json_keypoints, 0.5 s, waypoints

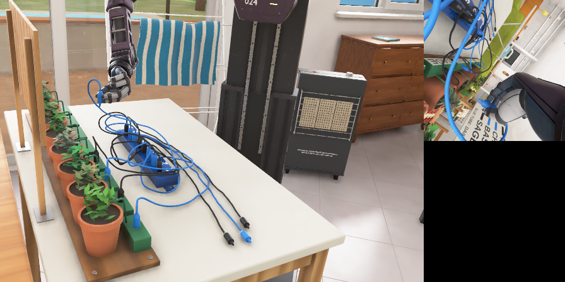R 385 -343 191, 93 -31 -18, 31 95 -4, 9, tips 13 29 104, 20 50 106, 6 51 105, -9 36 48, -19 35 43. Base. Camera 1297 171 536, -89 -21 -40, -27 96 9
{"arm": {"points": [273.2, -306.3, 212.3, 380.8, -357.3, 191.4, 389.7, -329.7, 190.3], "thumb": [12.9, 28.7, 104.3], "index": [20.0, 50.1, 105.5], "middle": [5.9, 50.7, 105.0], "ring": [-8.7, 35.8, 47.6], "little": [-18.6, 34.8, 43.1]}, "base": [0.0, 0.0, 0.000]}

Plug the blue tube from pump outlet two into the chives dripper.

{"arm": {"points": [273.0, -353.6, 144.8, 382.2, -398.6, 121.4, 388.1, -379.5, 120.9], "thumb": [12.8, 34.1, 102.9], "index": [19.4, 48.7, 104.6], "middle": [4.8, 48.0, 104.2], "ring": [-8.6, 34.9, 51.3], "little": [-18.0, 33.9, 46.7]}}
